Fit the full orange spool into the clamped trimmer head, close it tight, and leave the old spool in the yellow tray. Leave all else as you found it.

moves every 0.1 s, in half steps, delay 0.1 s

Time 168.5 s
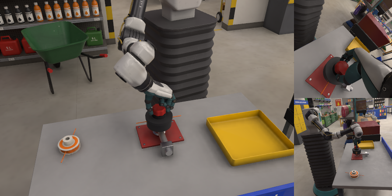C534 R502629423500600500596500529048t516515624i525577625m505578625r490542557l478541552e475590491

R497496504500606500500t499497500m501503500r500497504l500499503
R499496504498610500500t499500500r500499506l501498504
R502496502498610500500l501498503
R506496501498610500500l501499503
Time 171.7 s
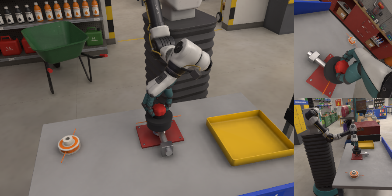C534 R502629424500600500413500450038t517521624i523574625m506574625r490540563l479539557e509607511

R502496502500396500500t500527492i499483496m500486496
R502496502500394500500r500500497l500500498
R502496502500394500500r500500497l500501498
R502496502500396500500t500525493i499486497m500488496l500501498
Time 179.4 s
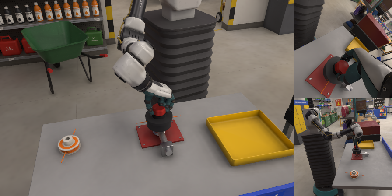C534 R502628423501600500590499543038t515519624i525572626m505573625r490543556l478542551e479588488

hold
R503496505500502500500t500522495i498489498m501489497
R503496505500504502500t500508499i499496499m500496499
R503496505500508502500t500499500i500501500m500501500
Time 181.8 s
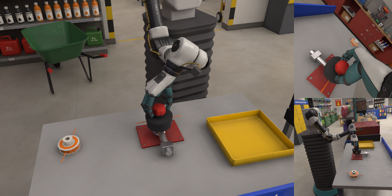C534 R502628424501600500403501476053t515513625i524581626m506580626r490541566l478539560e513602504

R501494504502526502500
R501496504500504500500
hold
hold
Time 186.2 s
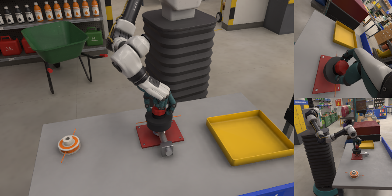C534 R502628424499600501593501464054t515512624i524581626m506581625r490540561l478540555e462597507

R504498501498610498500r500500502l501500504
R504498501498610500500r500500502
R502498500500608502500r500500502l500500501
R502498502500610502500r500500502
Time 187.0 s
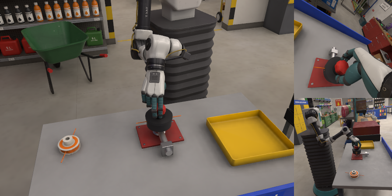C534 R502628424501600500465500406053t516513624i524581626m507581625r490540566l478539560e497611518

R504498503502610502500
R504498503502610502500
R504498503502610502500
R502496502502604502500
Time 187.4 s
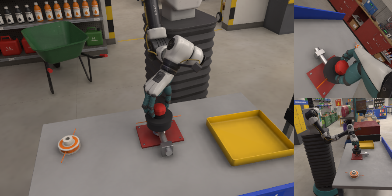C534 R502628424501600500409501458053t516513624i524581626m507581625r490540566l478539560e511605507

R502494502502568502500
hold
R499496504500504500500
hold
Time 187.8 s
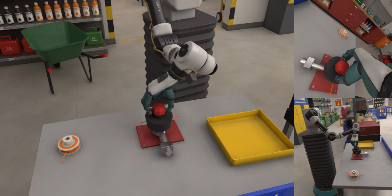C534 R502628423500600500400500496053t516513624i524581626m507581625r490540566l478539560e514600501

hold
Rt499505500i500495500m500495500
hold
R502498502500498500500t500505500i500495500m500495500
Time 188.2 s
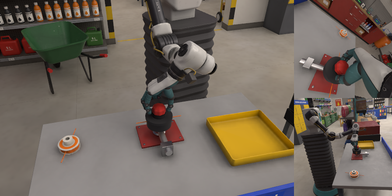C534 R502628424500600500400500496051t515514624i524580626m507580625r490540566l478539560e514600501

R502496502500496500500t500504500i500495500m500495500
R501496504500494500500t501500500i500494500m500495500
R501496504500490500500t500499500i500494500m500495500
R502496502500476500500t500510499i499495499m500496499r500500499l501500499
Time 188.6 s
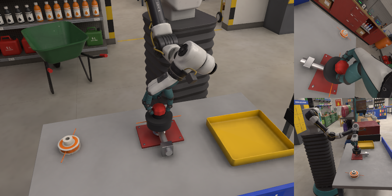C534 R502628424500600500400500493042t516517625i524573626m507574626r490540566l478539560e513601502

R504496503498460500500t501522496i499491498m499492497r500500497l501500497
R504498503498434500500t502531491i498487496m499488495
R502498502500410500500t502529492r500500497l501500497
R502496502500396500500t502529492i498484496m501485495r500500497l501500498
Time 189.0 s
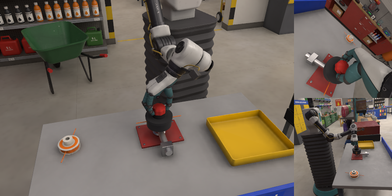C534 R502628424500600500409500459038t516520624i524573625m505573625r490540563l479539557e509607510

R500496500500396500500t501525494i499484497m501487497l500500498
R500496500498396500500t500520495i499487497m501489497r500500497l500500498
R502496500498396500500m500490497l500500498
R504496503500394500500t501523494m500490497r500501497l500501498
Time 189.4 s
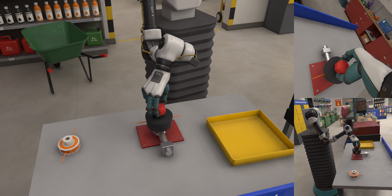C534 R502628424500600500461500408038t515519624i524572625m506572625r490540560l479539554e493611519

R504496503500394500500t501526493i498487497m500488496l500501498
R504496503500396500500t502528492i498485497m500487496l500501498
R504496503500396498500t502530491m500486495r499501499
R504496503500396498500i498484496l500501499
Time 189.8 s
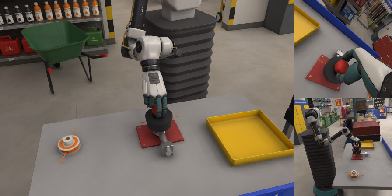C534 R502628424499600500534500406038t514520624i524573625m506572625r490541557l479540552e469605517

R504496503500396498500r500501499
R504494503502396498500
R504494503502398498500
R504492503500394498500r500502499
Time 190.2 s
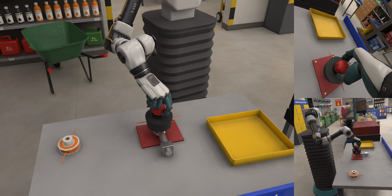C534 R502628424499600500589501454037t514520624i524572625m506572625r490542556l478541551e462596506

R504492503500394498500
R504492503500394500500t503526493i498486497m500488496
R504490503498402500500t503528492i498485496m500487496
R503490505498434500500t503529491i498484496
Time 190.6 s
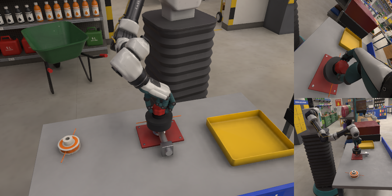C534 R502628423500600500597500525037t515520624i524572626m506572625r490543556l478541551e476589490

R503490505500472500500
hold
hold
R503492505t501523495i499488498m500490497
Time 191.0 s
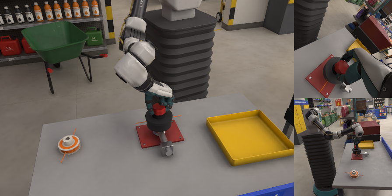C534 R502628423501600500589499545037t515519624i524572626m506572625r490543556l478541551e479588488

R503494505500504502500t500508499i500496499m500497499
R503496505500508500500t500499500i500501500m500501500
R501498504500518500500t500497500i500504500m500503500
R500498502498550502500t501497500i500506500m500506500
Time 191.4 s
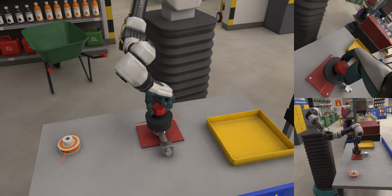C534 R502628424501600501591499542041t514516625i524573626m506572625r490543556l478541551e478588489

R500500502500584502500t501495500i500508500m500508500r500498504l500499501
R499498504500602500500t501496500l501498505
R499498504500608500500t500499500i500503500r500498507l500499504
R502496502498608500500r500500504l500499503
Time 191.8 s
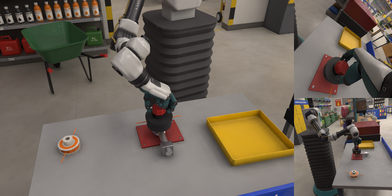C534 R502628424500600501599501486054t515512625i524581626m506580625r490541559l479540554e464595503

R504496503498606500500r500500502l500500502
R504496503498604500500r500500502
R504498501498600500500l500500502
R504498501498566500500
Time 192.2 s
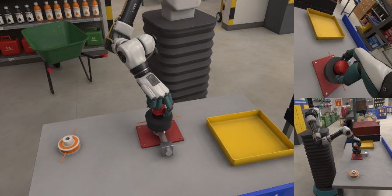C534 R502628424500600501563500422053t515513625i524581626m506581625r490541563l478540557e464603515

Rr500500502l500500502
hold
Rl501500501
Rr500499501l501500501
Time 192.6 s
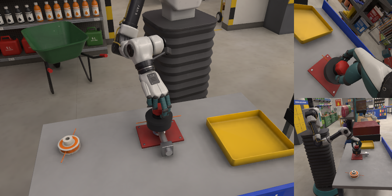C534 R502628424501600500546500411053t515513625i524581626m506581625r490541565l478539559e467604517

R502496502
Rt500505500i500495500m501495500
hold
Rt500505500i500495500m500495500
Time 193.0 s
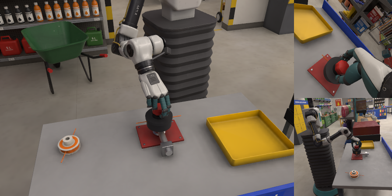C534 R502628424500600500546500411046t515516625i524577626m507577625r490540566l479539560e467604517

R502498500500498500500t500505500i500494500m500495500
R502498500500496500500i500494500m500495500
R502496500500494500500t500499500i500494500m500499500
R502496502500490502500t500506499i499497499m500497499
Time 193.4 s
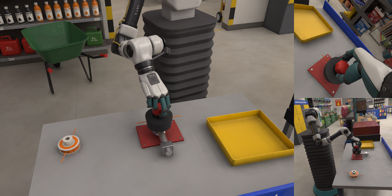C534 R502628424501600500548500412041t516517625i524573626m506574626r490540566l479539560e467604516

R502498502500476500500t500518496i499493498m500492497r500500497l500500498
R502498502500460500500t501529493i498488497m499487496
R500496502500440500500t502530492i499486497m499487496r500500497l501500497
R502496502500422500500t502530492i498485497m500486496r500500497
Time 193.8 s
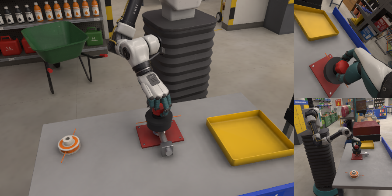C534 R502628424500600500565500424038t515519624i524572625m506573625r491540564l479539558e463602515

R502494500500414500500l501500498
R502494500500412500500i498485496r500500497l500500498
R502492500500410500500r499500497l500500498
R504492501500416498500
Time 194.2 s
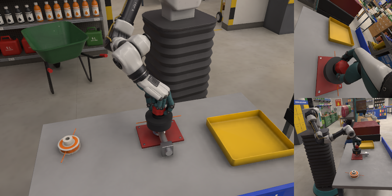C534 R502628424500600500598500482038t515519625i524572625m506573625r491540560l479540555e464594501

R504492503500444498500r500501497l500501498
R502494502500478500500
R502494502
Rt502530491r499501499l500501498
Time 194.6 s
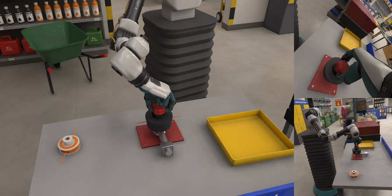C534 R502627424500600501600500507038t515519625i524571625m506573625r491541558l479541553e469592496

hold
hold
R504474503r500501499
R509456508
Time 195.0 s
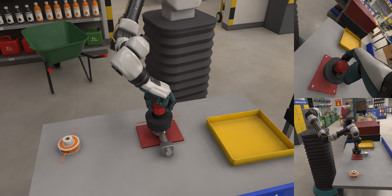C534 R502626424500600501600500507038t515519625i524572625m506573625r490541557l478541551e469591496

R525456517
R545476531500502500500
R567506547
R579530555500502500500
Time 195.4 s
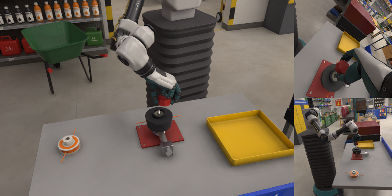C534 R510621429500600500600500506038t515520624i524572625m506573625r490542556l478541551e471595498

R583544556500502500500
R578548553
R565558545500502500500
R549564533
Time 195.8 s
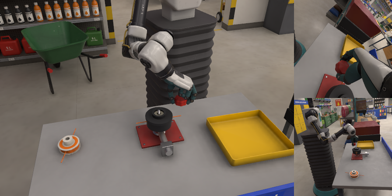C534 R526632439500600500600500505038t515520624i524572625m506573625r490542556l478541551e482605508

R532570522
R520568514500502500500
R511560508
R507554507
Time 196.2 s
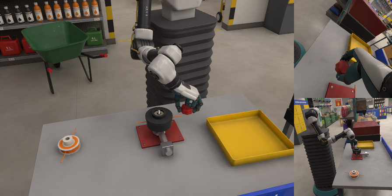C534 R531646443500600501600500504038t515520624i524572625m506573625r490542556l478541551e489609514

R505542505
R504534503
R502522502
R502514502
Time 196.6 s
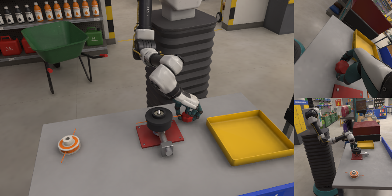C534 R531654443500600500600500504038t516519624i524572625m506573625r490542556l478541551e491610515

R502508502
hold
hold
R502504502t500515497i499493499m500493498
R502500502t500501500i500500501m500499500
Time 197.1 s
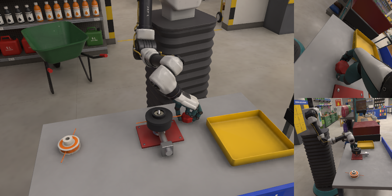C534 R531654443500600500600500504038t516519624i524572625m506573625r490542556l478541551e491610515

R500498502t500498500i500502500m500502500
R500494502t500497500i500505500m500504500
R502476502t500491500i500511500m500511500r500499502l500499501
R502452502t500489500i500513500m500513500l501497503
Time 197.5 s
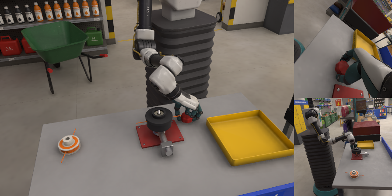C534 R531654443500600501600500504045t515516624i524575626m506576625r490542556l478541551e490610515

R496426499t500493500i500509500m500508500r500499506l500498505
R489408494t500498500i500503500r500499504
R475406483m500499500l500500502
R458416474500500500500t500501500r500500502l501500502
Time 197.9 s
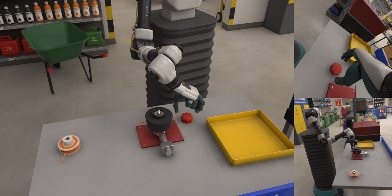C534 R530638442500600500600500504063t515507625i524585626m506586625r490540562l478539556e485607511

R442430463r500500502
R431442455r500500502
R429458454r500500502l500500502
R431470457r500500502
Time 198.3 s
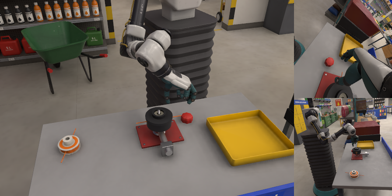C534 R517625433500600500600500504062t515508625i524585626m506585625r490540564l479539557e473598502

R438484460r500500502
R445498465l500500501
R462518477
R476532485
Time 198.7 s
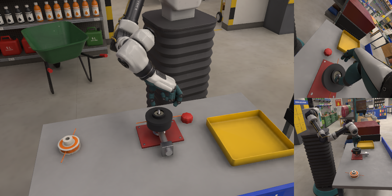C534 R504624425500600500600500504062t515508625i524585626m506585625r490540566l478539559e468592497

R491534494
R498530500
R499524504
R502516502
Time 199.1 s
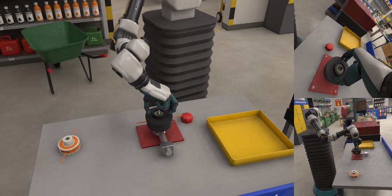C534 R502631424500600500600500504062t515508625i524585626m506585625r490540566l478539559e470593497

R501510504
hold
hold
R500504502t500505500i500496500m500495500
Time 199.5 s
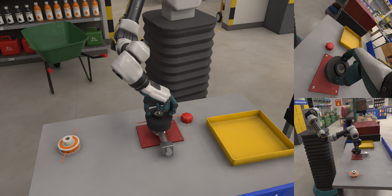C534 R502631424500600500600500504062t515508624i524585626m506585625r490540566l478539559e470593497

R500498502
hold
Rt500505500i500495500m500495500
R503498505m500495500
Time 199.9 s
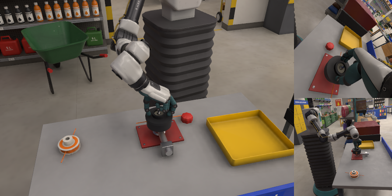C534 R502631423500600500600500504056t515511624i524582626m506581625r490540566l478539559e469593497

Rt500504500i500495500m500495500
Rt500504500i500495500m500495500
R502498502t500504500i500495500m500500501
Rt500505500i500494500m500501500
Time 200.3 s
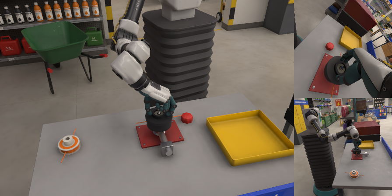C534 R502631424500600500600500504047t515514625i524578626m506576625r490540566l478539559e470593497

Rt499500500i500494500
R502492502t500501500i500498500m500498500
R502486502t501522496i498488498m500488497r500500499l501500499
R502480502t504544485i497478493m499478492r500500497l501500497
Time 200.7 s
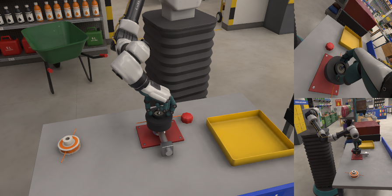C534 R502630424500600500600500504045t515515625i524575626m506576626r490540566l478539559e469593497

R502476502t507555473i496470489m499472487
R502470502t507554474m499472488r500500497l501500497
R501470504t507555472i497469489m499471487r500500497l501501497
R501464504500506500500t505549478i498472491m499474490
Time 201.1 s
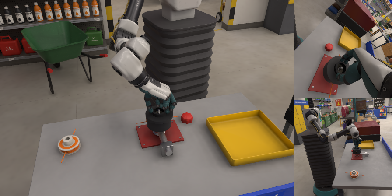C534 R502627424500600500600500504040t516519625i523573625m506574625r490540562l479539556e468592497

R498454502500512500500t503542483i498476493m500478492r500500497l500500498
R486450499500516500500t502541485i497477494m502479493r500500497l500500498
R468456496500518500500t502542484i498477493l500500498
R441480489500520500500t502544483i498476493m501478492r500501498l500501498
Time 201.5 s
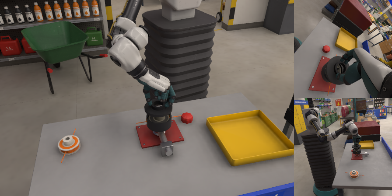C534 R500618423500600500600500495041t516518625i524573626m506574625r490540559l479540553e462589497

R419506485500524500500
R408528483500528500500
R406536482500530500500t505544483m499476491r499501499l500501499
R413542484500528500500t506545482m499475491
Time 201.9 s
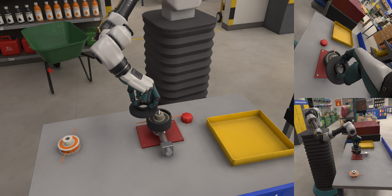C534 R483621420500600500597500477040t514518624i525573626m507575625r491541557l479540552e450583501

R423548486500526500500t506546481i496475492r499501499
R441556489500524500500t506547480m498474490r500501499l500501500
R455562492500522502500t507552476i495472490m498472488r500502499
R474562495498520502500t508554473i495470489m498470487
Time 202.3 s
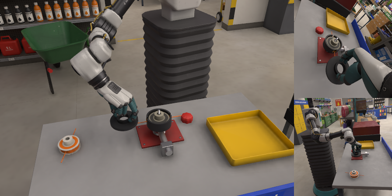C534 R470630417501600501592500462040t514518624i526573626m507575626r490542556l478541551e448582502

R488560500498518502500t508555472
R498554502500516502500
R500546502500514500500i493470489
R502536502500510500500
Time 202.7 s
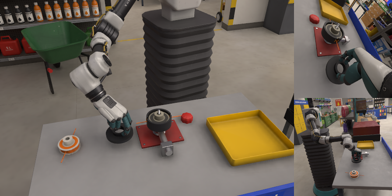C534 R466645416500600501586500449038t514519624i528572625m503573625r490543556l478542551e451587504

R502528502
R502522502
R502514502498502500500
R502504502
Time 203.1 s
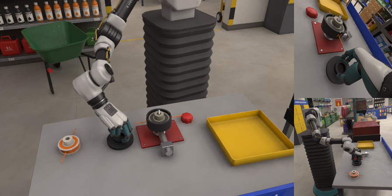C534 R465651416500600501584500446039t515519624i526573625m503573625r490543556l478542551e453588504

R502500502500500502500i494468488
hold
hold
hold
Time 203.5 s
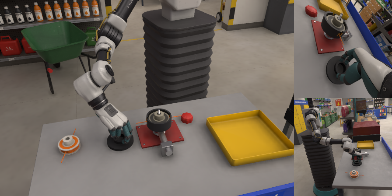C534 R466651416500600500584500446039t515519624i526573625m502573625r490543556l478542551e453589504

R502498502t503531491i496483496m502485495
R502496502t500501500i500499500m500499500
R502494502t500498500i500502500m500502500
Rt500497500i501504500m499504500
Rt500490499i500510500m500510500r500499502l500499501
Rt501491499i498511499m502512499r500500504l501498505
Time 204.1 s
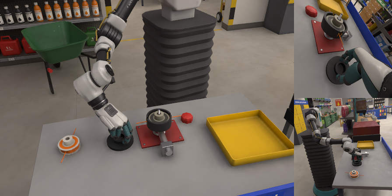C534 R466651416500600500584500446049t514514624i526578626m502578625r490543556l478542551e453589504

R502494502t501496500i498504500m503505500r500499504l500499503
R502490502t500502500i498498500m503498500r500497504l501499505
R502474502t500504500r500497504l500499504
R502452502t500503500m501497500r500499504
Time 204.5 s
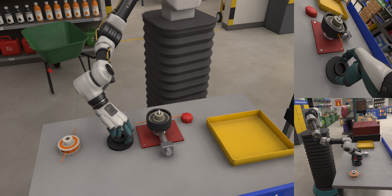C534 R466649416500600500584500446056t515510624i524581626m505582625r490540562l478540557e452588505

R507426503m501499500r500501503l501499502
R517410507r500500502l501500501
R541412512r500500502l501500501
R566424516t500501500l500500501
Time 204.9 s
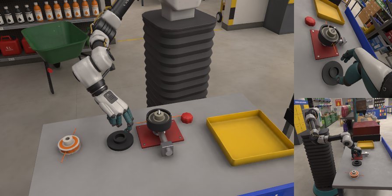C534 R469633416499600500584500446054t515512624i524581626m506581625r490540565l479539559e445583507

R586438520
R592450521
R590462521500500498500
R584474518
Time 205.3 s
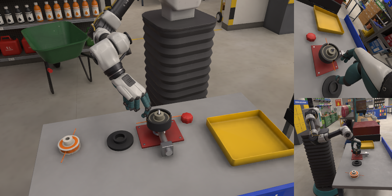C534 R487623420500600500584500446053t515513624i524581626m506581625r490540566l479539560e447587508

R578488517
R568502517
R550520513
R531534508
